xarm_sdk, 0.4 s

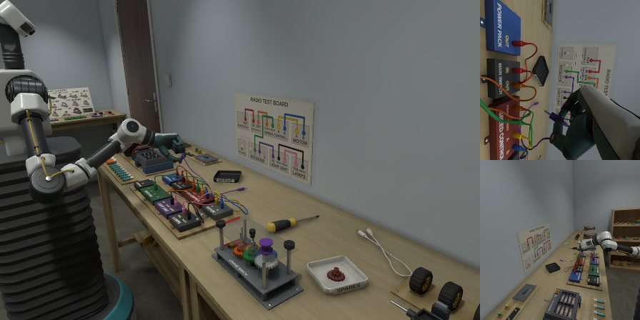R 465 -402 162, 44 -63 -64, 85 53 7, 1, tips 20 35 106, 19 56 107, 7 46 62, -10 44 55, -22 42 51. Base. Camera -18 -1491 533, 54 79 -31, 82 -57 -3
arm.set_servo_cartesian([464.7, -401.7, 162.3, 173.9, 50.3, 117.3])
arm.set_gripper_position(5)
arm.move_thumb(20.2, 35.3, 105.6)
arm.move_index(18.6, 56.1, 107.4)
arm.move_middle(6.6, 45.7, 61.9)
arm.move_ring(-9.8, 43.8, 54.8)
arm.move_little(-22.5, 42.5, 50.6)
base.move(0.0, 0.0, 0.0)

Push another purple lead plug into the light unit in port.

arm.set_servo_cartesian([463.0, -402.1, 162.9, 173.8, 50.2, 117.2])
arm.set_gripper_position(0)
arm.move_thumb(20.1, 45.0, 100.6)
arm.move_index(20.6, 45.9, 100.6)
arm.move_middle(6.6, 45.7, 61.2)
arm.move_ring(-9.8, 42.8, 55.8)
arm.move_little(-22.1, 42.4, 50.8)
base.move(-71.4, -33.2, -0.2)
